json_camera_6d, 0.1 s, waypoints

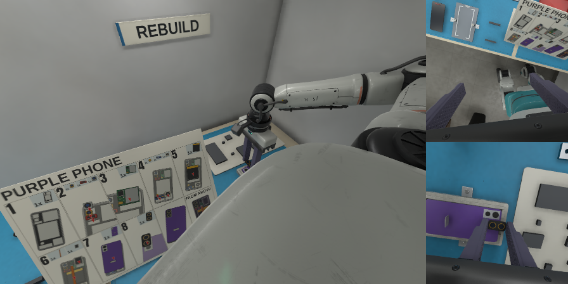R 132 71 654, 1 72 70, -47 -61 63, 35. L -312 77 -4, 0 72 69, 63 -54 56, 128. Base. Head -51 44. Camera 562, 0 -72 -69
{"right": {"position": [0.132, 0.071, 0.654], "rotation": [-0.882, 0.334, -0.333, -0.471, -0.613, 0.634], "gripper": 0.035}, "left": {"position": [-0.312, 0.077, -0.004], "rotation": [-0.778, -0.436, 0.453, 0.628, -0.539, 0.561], "gripper": 0.128}, "base": [0.000, 0.000, 0.000], "head": [-0.891, 0.768]}

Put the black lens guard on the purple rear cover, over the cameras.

{"right": {"position": [0.126, 0.091, 0.648], "rotation": [-0.882, 0.328, -0.338, -0.471, -0.613, 0.634], "gripper": 0.033}, "left": {"position": [-0.312, 0.077, -0.004], "rotation": [-0.778, -0.436, 0.452, 0.628, -0.540, 0.560], "gripper": 0.128}, "base": [0.000, 0.000, 0.000], "head": [-0.882, 0.765]}
